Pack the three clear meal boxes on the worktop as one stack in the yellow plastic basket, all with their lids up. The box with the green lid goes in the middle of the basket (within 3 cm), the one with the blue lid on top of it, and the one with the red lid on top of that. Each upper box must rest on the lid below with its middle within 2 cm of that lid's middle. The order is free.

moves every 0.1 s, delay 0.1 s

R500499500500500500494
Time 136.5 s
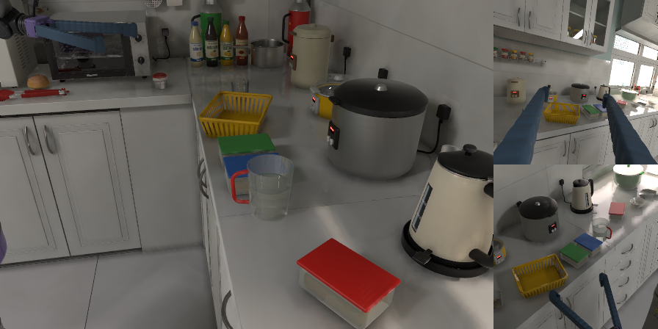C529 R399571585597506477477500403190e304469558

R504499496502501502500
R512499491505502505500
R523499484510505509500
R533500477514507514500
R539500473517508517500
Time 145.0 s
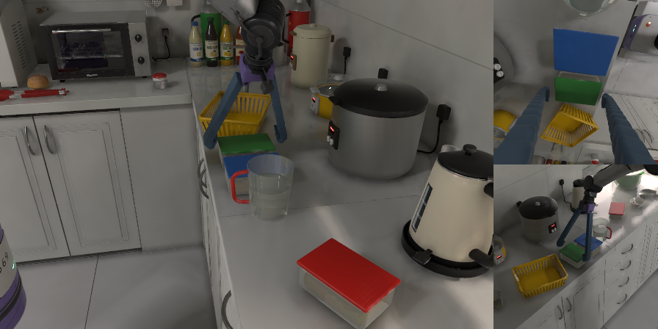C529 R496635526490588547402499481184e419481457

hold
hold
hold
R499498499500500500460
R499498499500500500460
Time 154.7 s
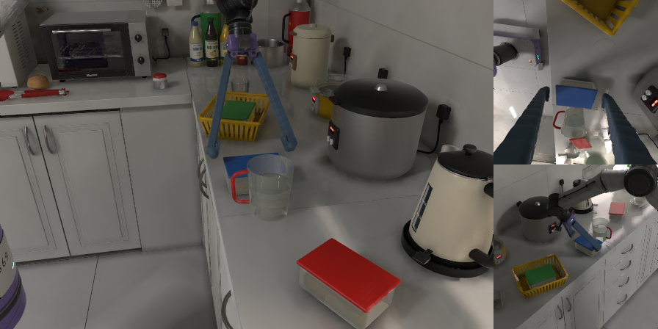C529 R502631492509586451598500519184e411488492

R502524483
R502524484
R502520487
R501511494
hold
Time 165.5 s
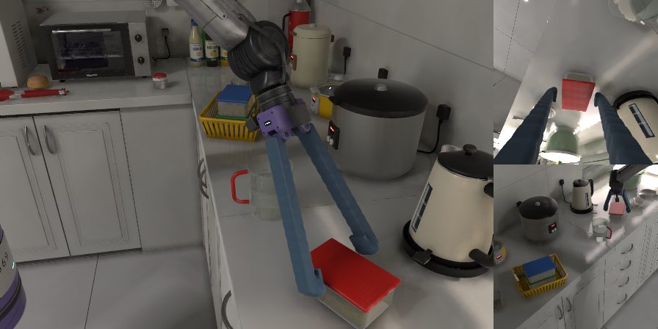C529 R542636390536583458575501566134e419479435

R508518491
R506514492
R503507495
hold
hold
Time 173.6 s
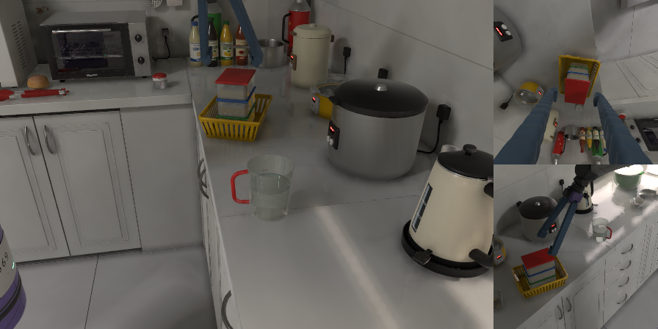C529 R486582568511583555402500519130e382458464

R497486492
R499494497
hold
hold
hold
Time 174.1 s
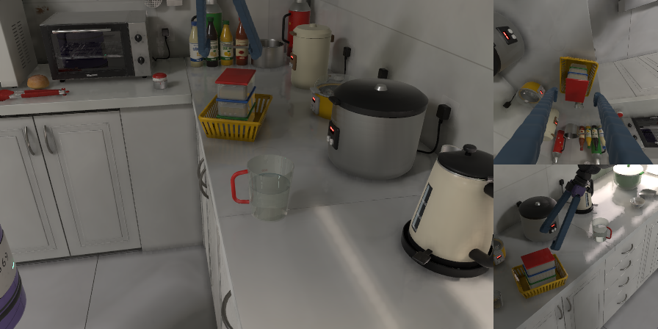C529 R485579565511583555402500519130e381458463

hold
hold
hold
hold
hold
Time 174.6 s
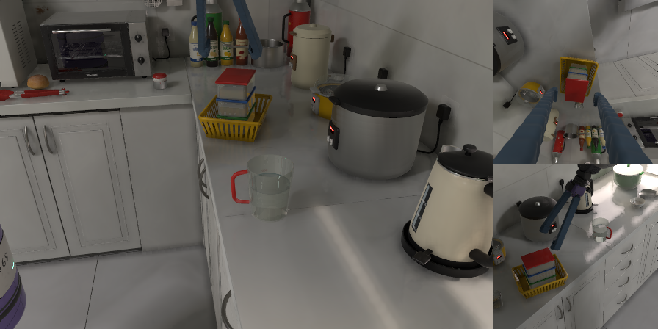C529 R485579565510583555402500519130e381458463

hold
hold
hold
hold
hold
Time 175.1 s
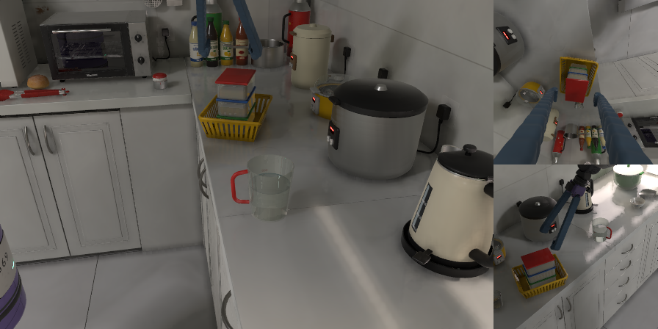C529 R485579565510583555402500519130e381458463

done
